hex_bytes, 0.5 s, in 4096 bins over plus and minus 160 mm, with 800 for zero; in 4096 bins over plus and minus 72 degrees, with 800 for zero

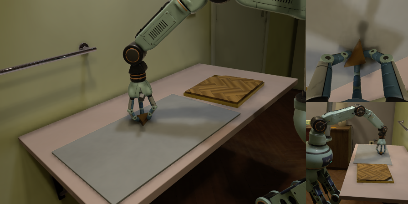R -80 449 898, 1 100 0, -93 1 37, 34, tips 0 -24 147, 22 13 146, -22 13 146. Base. Camera 478, -4 40 92, 100 9 0

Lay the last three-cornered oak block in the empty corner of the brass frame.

7A97DD69A80080081DDD680080C8017F47F480180E7F4802800800800
